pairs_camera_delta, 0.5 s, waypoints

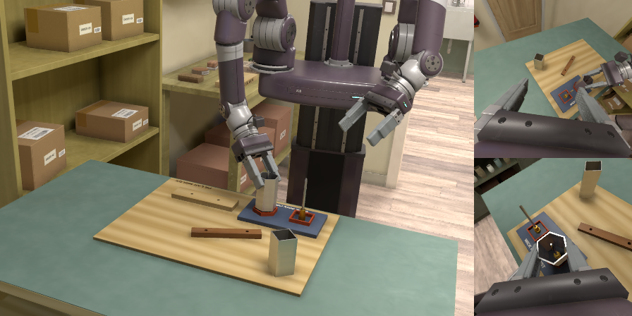R 78 59 1415, 40 89 -24, -79 19 -59, 48. L 280 -61 1265, -71 70 -8, -44 -36 82, 94. Camera 1544, 6 -93 -37

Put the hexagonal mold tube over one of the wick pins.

R: position x=-1 y=+11 z=+4 rotation rx=+0.0 ry=+0.0 rz=+0.1 grip=-6 | L: position x=+0 y=+0 z=+0
